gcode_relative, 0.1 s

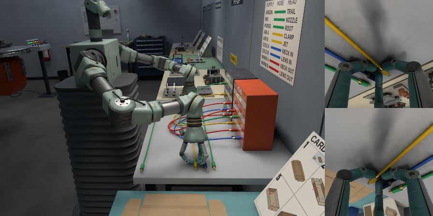R 512 -450 4, 3 -30 -95, 100 9 1, 15, tips 0 -17 133, 12 8 132, -14 8 133. L 512 270 4, 3 30 -95, -100 10 0, 15, tips 0 17 133, 12 -7 132, -14 -8 133. Camera 464 -1283 553, -8 93 -35, 100 7 -5

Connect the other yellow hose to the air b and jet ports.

T1 G91 G1 X0.0 Y0.3 Z-0.5 A0.0 B0.0 C0.0 S12.1
T1 M100 (thumb) 0.0 -1.0 -0.5
T2 G91 G1 X0.0 Y0.0 Z0.0 A0.0 B0.0 C0.0 S12.5
